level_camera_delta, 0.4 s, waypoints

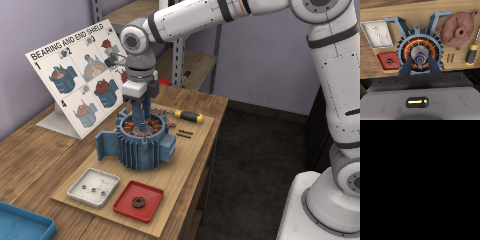R -80 446 642, 1 100 0, 34 0 94, 42. Camera 602, 3 57 82, 100 -5 0

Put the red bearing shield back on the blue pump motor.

R500418514500503500514
